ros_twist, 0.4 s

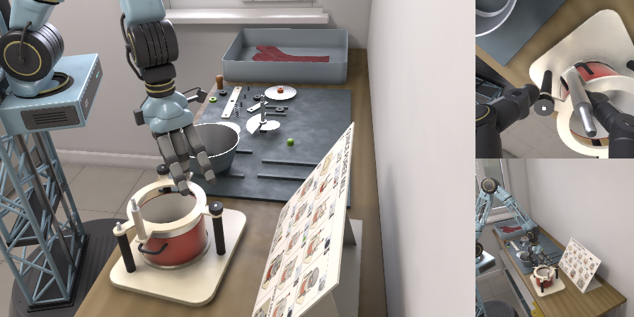R 411 -340 161, 0 0 -100, 42 -91 0, 40, tips 0 -32 176, 30 125 157, 0 32 178, -30 122 159. Base. Camera 494 -1171 711, 6 83 -56, 99 -12 -7

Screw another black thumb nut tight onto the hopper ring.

twist: {linear: {x: -0.056, y: -0.003, z: -0.001}, angular: {x: 0.00, y: 0.00, z: 0.00}}
gripper: {position: 0.042}
thumb: {thumb_x: 0.000, thumb_y: 0.000, thumb_z: 0.000}
index: {index_x: 0.000, index_y: 0.000, index_z: 0.000}
middle: {middle_x: 0.000, middle_y: 0.000, middle_z: 0.000}
ring: {ring_x: 0.000, ring_y: 0.000, ring_z: 0.000}
cmd_vel: {linear: {x: 0.000, y: 0.000}, angular: {z: -0.002}}
